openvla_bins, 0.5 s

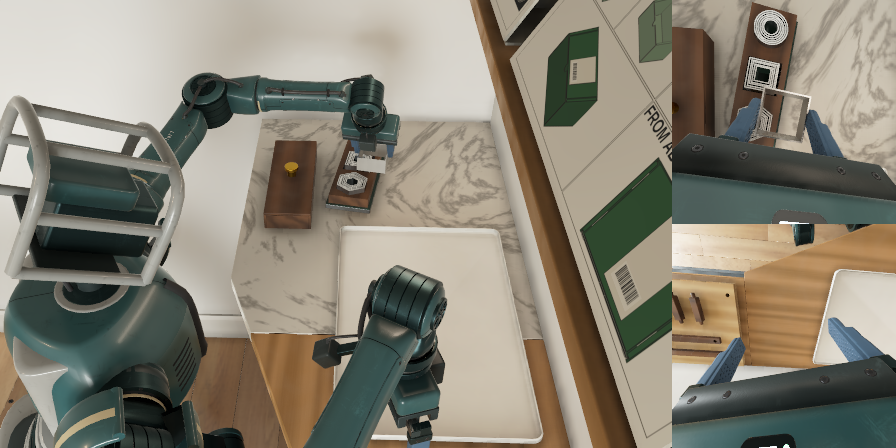R 73 237 861, 0 76 65, -27 -63 73, 110. L 81 -159 1521, 11 36 93, 97 14 -17, 60. Base. Camera 986, 0 -76 -65

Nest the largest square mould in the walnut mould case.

128 128 128 128 128 128 255 109 105 170 128 126 126 119 128 128 128
